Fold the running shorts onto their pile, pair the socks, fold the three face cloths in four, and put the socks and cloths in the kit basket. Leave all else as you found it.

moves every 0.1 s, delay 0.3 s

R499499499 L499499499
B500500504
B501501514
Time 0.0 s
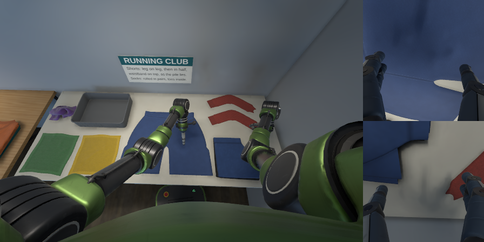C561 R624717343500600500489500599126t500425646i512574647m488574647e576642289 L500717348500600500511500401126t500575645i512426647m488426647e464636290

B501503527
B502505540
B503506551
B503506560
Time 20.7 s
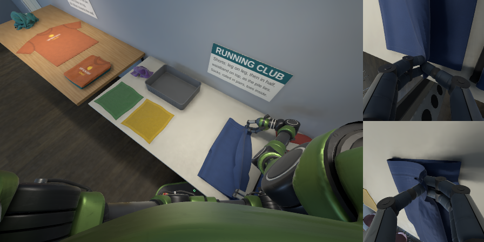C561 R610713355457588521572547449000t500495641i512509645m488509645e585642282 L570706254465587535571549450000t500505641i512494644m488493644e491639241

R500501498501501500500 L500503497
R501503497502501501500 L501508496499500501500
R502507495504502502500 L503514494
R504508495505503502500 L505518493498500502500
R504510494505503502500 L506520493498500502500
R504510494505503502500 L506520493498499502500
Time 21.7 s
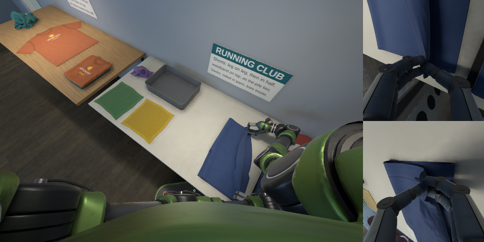C561 R612717353455585529568553450000t500495641i512509645m488509645e587641281 L573714252462587532570550449000t500505641i512494644m488493644e498635241

R500502498 L501505497
hold
hold
hold
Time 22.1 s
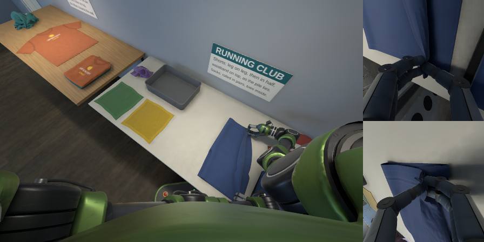C561 R613720352454582534566557450000t500495640i512509645m488509645e590640281 L574720250460587530570550448000t500505641i512494644m488493644e504629241

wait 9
R499498499497500497500 L499499498498500497500
R499498499494500493500t500518489i500480490m500480490 L499499498495500494500t500480488i500517492m500517492
R499498499493500490500t500512494i500485493m500486493 L499499498493500491500t500486493i500512495m500512495
R499498498492500488500t500499501i500497498m500498498 L499499498493500491500t500501500i500499500m500499500
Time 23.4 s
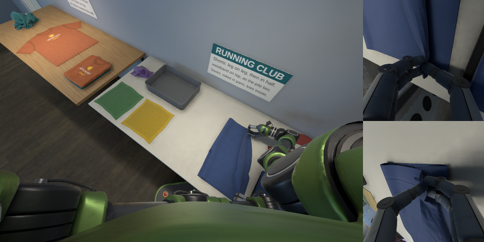C561 R614720352454582534566557451000t500495640i512509645m488509645e590640281 L575720250461587530570549448000t500505641i512494644m488493644e505629241

R500499498492500488500t500489505i500506501m500506501 L499500498493500491500t500510504i500492502m500492502
R501499498492500489500t500486505i500508501m500508501 L500500498493500491500t500512504i500490502m500490502
R501500498492501489500t500484504i500510501m500509501 L500500498493500490500t500515504i500488502m500488502
R501499498492500489500t500491502i500506501m500505501 L501500499494500490500t500507501i500494501m500494501
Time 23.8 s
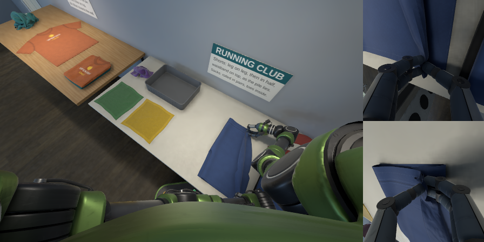C561 R614720352465590526572544446000t500495641i512510646m488511645e585643278 L575720249470593523574538445000t500507642i512492645m488492645e497635242

R500499498492500488500t500494500i500505500m500505500 L500500499494500490500t500505500i500494500m500494500
R500498498492500488500i500504500m500504500 L500500499493500491500
R499499498492500489500t500497500i500505500m500505500 L499500499493500491500t500504500i500495500m500495500
R500499498492500490500i500503500 L500500499493500491500
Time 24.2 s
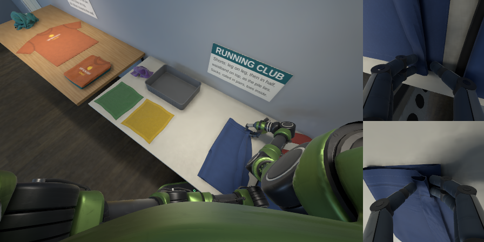C561 R615721351478596516577528442023t500479646i512519647m488519647e579646277 L576721249481597515578524442022t500521646i512482647m488481647e490640244

R501499499494500493500t500498500i500502500
R500499499497500496500 L500500499498500497500
L500499499
hold
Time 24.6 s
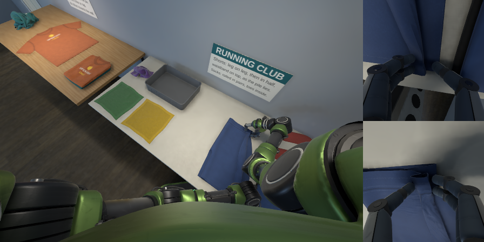C561 R616721351491599506579511440031t500476646i512523647m488524647e576647277 L576721248492599506580510440030t500524646i512477647m488477646e484643245

hold
hold
hold
hold
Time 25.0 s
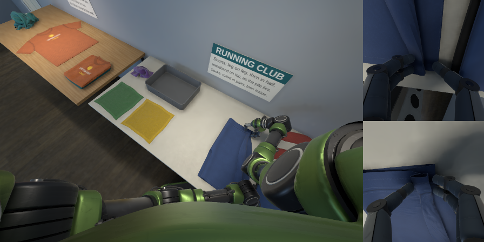C561 R616721351493600505580509440032t500475646i512524647m488524647e575647277 L576721248493600505580509440031t500525646i512476647m488476646e482644245

L498500499
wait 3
R498500499499500498500 L498500500499500498500
R497501500497500495500 L497500500497500496500
R496502501495500492500 L496500501495500493500
R496502501493500491500 L496500501493500491500
R498501501493500491500 L497500501493500489500
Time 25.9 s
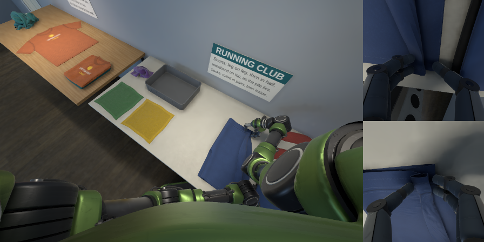C561 R616721351493600505580508440032t500475646i512524647m488524647e575647277 L576721248494600505580508440031t500525646i512476647m488476646e482644245

R501500499494500492500 L499500500493500489500t500498500i500501500
R505499496496500493500 L503500497493500490500t500499500m500501500
R508499492497500495500 L506499494494500492500t500498500i500503500m500503500
R511499490498500497500 L508499493495500494500t500495498i500504499m500504499
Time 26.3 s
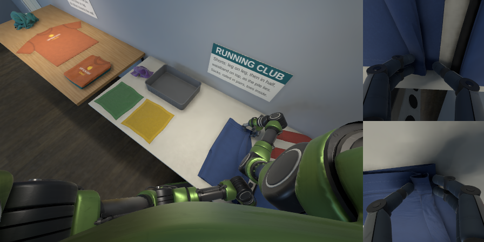C561 R615722351502600498580497440032t500475646i512524647m488524647e572648277 L575721249502600499580498440031t500525646i512476647m488476646e476647246

R513499489t500501500 L508499493497500495500t500497500i500503500m500503500
R513499489499500499500 L508499493498500497500t500495498i500504499m500503499
R513499489 L508499492499500498500t500489497i500508498m500508498
R512498489 L509498492t500499500i500501500m500501500
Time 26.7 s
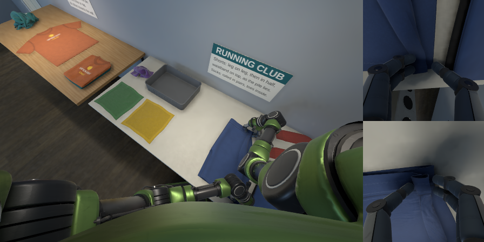C561 R618722349510599493579488440033t500474646i512524647m488524647e572648277 L577721247513599490579484441028t500523646i512478647m488478646e474648246

R512498489t500501500 L508498492t500494498i500506498m500505499
R512498489 L507499493t500503502i500500501m500500501
R512498490 L506499493t500497500i500503500m500502500
R513498489 L505498495t500489496i500508498m500508498
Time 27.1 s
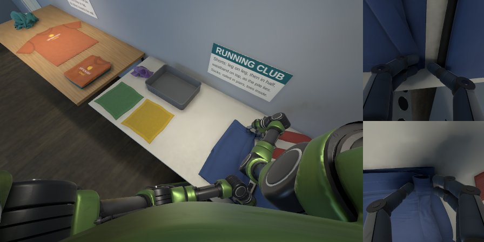C561 R623722345511599492579487441032t500474646i512524647m488524647e574648277 L581721245517598488578479442013t500514643i512484645m488483645e476647246

R513497490 L503497497t500499500i500501500m500501500
R512495490 L501496498500500501500t500506502i500497501m500498501
R511493490501500501500 L499494498501500501500m500496502
R510490490502500502500 L499492497502500502500
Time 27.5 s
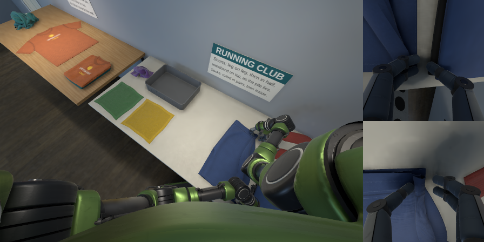C561 R627721342511599492579487441032t500475646i512524647m488524647e575647276 L583720243517598488578479442008t500512643i512487645m488486645e478646246

R510489491502500503500 L498491497502500502500
R509487492502500503500t500501499 L499489497502500503500t500502501
R509487492503500503500 L498489497502500503500
R508486493503500504500 L499487497502500503500
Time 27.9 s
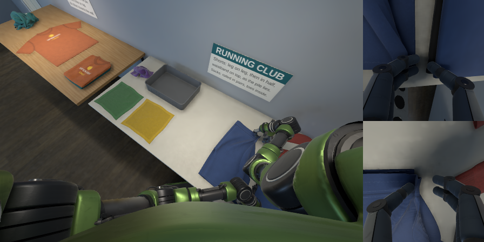C561 R632720339509599493579488440032t500475646i512524647m488524647e577647275 L584719242516598489579481441014t500516645i512485646m488484646e478646246

R507486494503500504500t500501500 L498487497503500504500
R506486494503500503500 L499487497503500503500
R505487495502500503500 L498489497502500503500
R504490496502500503500t500499500 L499491498502500502500
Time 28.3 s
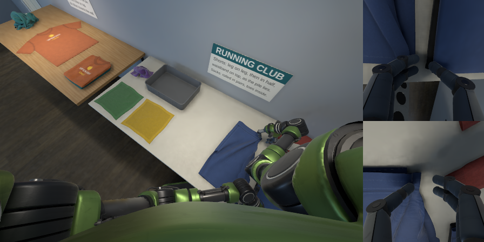C561 R635715336505600496580494440032t500475645i512524647m488524647e579647274 L583715242512599491579485441017t500518646i512484646m488484646e478646245

R502492497 L498493498501500502500
R500495498 L499495499501500501500
hold
L499499499
